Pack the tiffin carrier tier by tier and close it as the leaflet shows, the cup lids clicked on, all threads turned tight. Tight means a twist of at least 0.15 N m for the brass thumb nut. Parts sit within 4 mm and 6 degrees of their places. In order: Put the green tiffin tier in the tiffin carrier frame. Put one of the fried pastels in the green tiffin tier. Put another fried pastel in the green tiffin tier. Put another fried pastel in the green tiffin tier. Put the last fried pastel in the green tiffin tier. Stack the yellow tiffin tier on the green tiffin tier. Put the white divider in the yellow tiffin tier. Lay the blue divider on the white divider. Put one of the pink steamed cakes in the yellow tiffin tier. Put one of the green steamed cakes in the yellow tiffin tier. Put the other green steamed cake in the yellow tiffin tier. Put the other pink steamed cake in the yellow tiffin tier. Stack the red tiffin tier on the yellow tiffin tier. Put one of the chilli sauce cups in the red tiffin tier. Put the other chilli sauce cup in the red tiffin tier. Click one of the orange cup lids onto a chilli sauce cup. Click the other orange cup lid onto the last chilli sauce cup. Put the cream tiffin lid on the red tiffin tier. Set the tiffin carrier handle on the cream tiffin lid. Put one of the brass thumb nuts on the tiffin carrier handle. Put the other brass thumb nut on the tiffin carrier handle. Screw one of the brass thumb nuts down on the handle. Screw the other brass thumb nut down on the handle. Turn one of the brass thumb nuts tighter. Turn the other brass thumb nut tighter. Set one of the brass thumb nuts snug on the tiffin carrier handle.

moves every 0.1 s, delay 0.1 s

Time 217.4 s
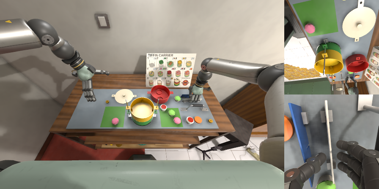C552 R597660363500599490500490401019t500481645i523517647m500517646r477518647e608553305 L439603343538593496525494597126t500598629i523403632m500403632r477403632e373522281 E500552

hold
hold
Rt500501500i500498500m500499500r500498500
Rt500504500i500495500m500496500r500495500
Ri500495500
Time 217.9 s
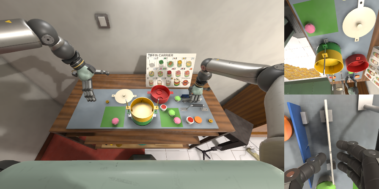C552 R597660363500599490500490401018t500481645i523517647m500517646r477517647e608553305 L439603343538593496525494597126t500598629i523403632m500403632r477403632e373522281 E500552

Rt500504500i500495500m500496500r500495500
Rt500504500i500495500m500495500r500495500
Rt500504500i500495500r500495500
Rt500504500i500495500m500495500r500495500
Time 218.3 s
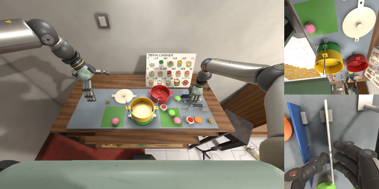C552 R597660363500599490500490401008t500486645i523511647m500512646r477511647e608553305 L439603343538593496525494597126t500598629i523403632m500403632r477403632e373522281 E500552

Rt500504500i500494500m500495500r500495500
Rt500504500m500495500r500495500
Rt500501500i500499500m500500499r500499500
Rt500511495i500494497m500496498r500494497
